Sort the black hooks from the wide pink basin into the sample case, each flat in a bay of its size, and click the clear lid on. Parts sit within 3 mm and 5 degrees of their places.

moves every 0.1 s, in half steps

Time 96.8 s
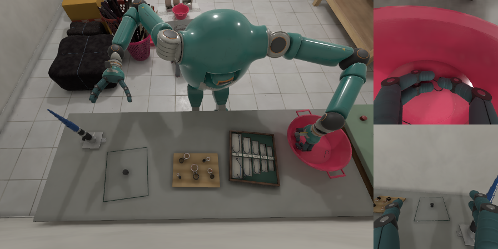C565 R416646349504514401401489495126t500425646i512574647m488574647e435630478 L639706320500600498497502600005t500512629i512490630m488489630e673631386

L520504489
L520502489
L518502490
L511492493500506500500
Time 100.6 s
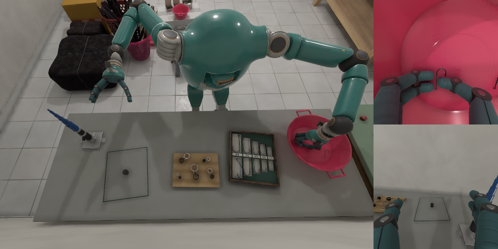C565 R416646349504514401401489495126t500425646i512574647m488574647e435630478 L644706317498600500587502451004t500511629i512489630m488490630e672632385

Li500504501m500504501
Lt500497501i500504501m500504501
Lt500501500i500501500m500501500
Lt500499499i500501499m500502499
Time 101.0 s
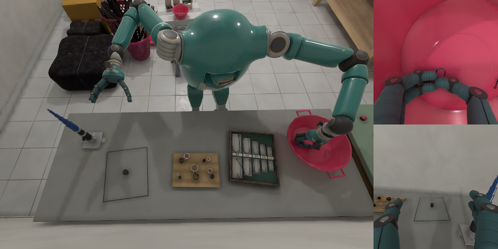C565 R416646349504514401401489495126t500425646i512574647m488574647e435630478 L643705317498600500587502451000t500507629i512494630m488494631e672632385

L502502501i500501499
L502492501t500498499
L500478500
L500464498
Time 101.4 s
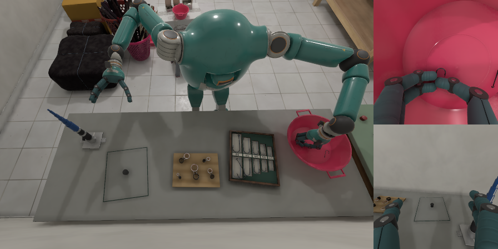C565 R416645349504514401401489495126t500425646i512574647m488574647e435630478 L644704318498600500587502451000t500508628i512494630m488494630e672631385

L500468500
hold
L500498500
hold
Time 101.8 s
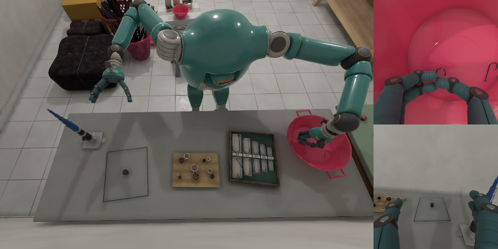C565 R416645349504514401401489495126t500425646i512574647m488574647e435630478 L644699317498600500587502451000t500508628i512494630m488494630e672629386

hold
L490488494500494500500
L481476488500482498500m500502499
L474470486499456496500
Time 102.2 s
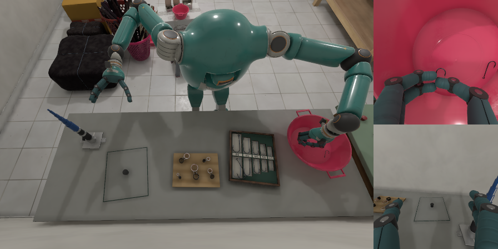C565 R416645349504514401401489495126t500425646i512574647m488574647e435630478 L641696316499600500592501460000t500508628i512494630m488494630e672629384

L471470482496432493500e493496479
L469468481494418491500
L465468482492410494500
L464470480490408494500
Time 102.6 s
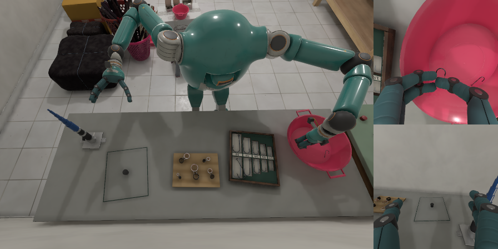C565 R416645349504514401401489495126t500425646i512574647m488574647e435630478 L634689312505600496597496522000t500508628i512494630m488494630e670629379

L462474478490408494500
L459480475489410496500
L457488473487410497500
L457494473485408497500
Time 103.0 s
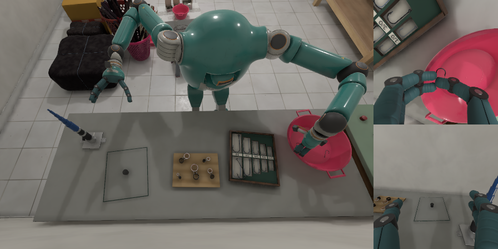C565 R416645349504514401401489495126t500425646i512574647m488574647e435630478 L625685306512599493561498579000t500508628i512494630m488494630e665633370

L455496474485408497500e468510452
L455498474485410499500e466512455
L457500473484410500500
L457504473484408500500e460514454
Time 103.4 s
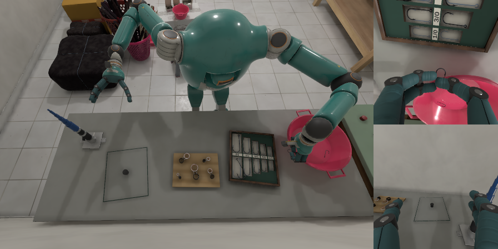C565 R416646349504514401401489495126t500425646i512574647m488574647e435630478 L615685300518598492497508600000t500508628i512494630m488494630e657636359

L455504474484408500500e455500451
L455508474484410500500e456488455
L457512475483410498500e455492457
L459520475481410498500e456494461
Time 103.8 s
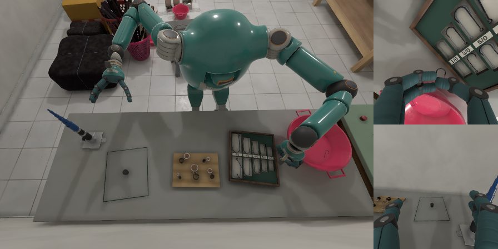C565 R416646349504514401401489495126t500425646i512574647m488574647e435630478 L605687295524597495435520573000t500508628i512494630m488494630e648635349

L464528478481410498500e457502465
L471532482479414497500e463516474
L478538487479422497500e466528479
L486538493485446497500e479528491
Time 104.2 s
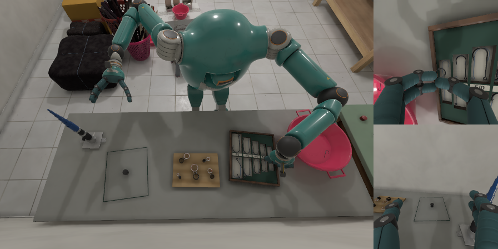C565 R416645349504514401401489495126t500425646i512574647m488574647e435630478 L600695291529596497406529520000t500508628i512494630m488494630e639638343

L491534496492472500500e486520495
L495520497496488501500
hold
L500500500
hold
